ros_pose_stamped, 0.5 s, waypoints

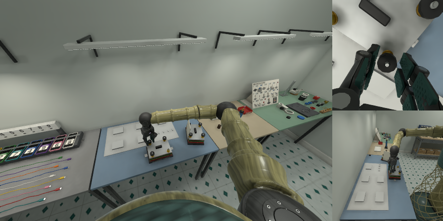R 654 -68 113, 1 0 -100, -30 96 0, 38. Base. Camera 131 -28 830, 73 -25 -64, -32 -95 0
pose: {position: {x: 0.6536, y: -0.0677, z: 0.1129}, orientation: {x: -0.150, y: 0.989, z: 0.000, w: 0.003}}
gripper: {position: 0.0382}
base: {forward: 0.0000, left: 0.0000, turn_left: 0.000}

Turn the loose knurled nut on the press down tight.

pose: {position: {x: 0.6535, y: -0.0680, z: 0.1122}, orientation: {x: -0.204, y: 0.979, z: 0.000, w: 0.002}}
gripper: {position: 0.0222}
base: {forward: -0.0004, left: 0.0000, turn_left: 0.000}
